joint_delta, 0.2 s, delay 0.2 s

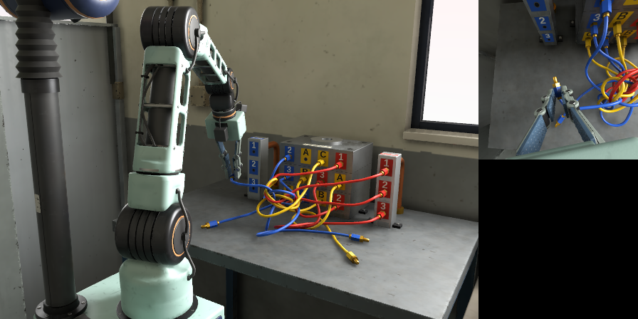R joints -15 10 6 103 -4 47 9, 525 177 143, 33 9 -94, 26 -97 0, 15. Torso joints 248. Base. Camera -515 -555 474, 80 55 -23, 56 -83 0

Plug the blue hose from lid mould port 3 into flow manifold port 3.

R429532461565370315701485
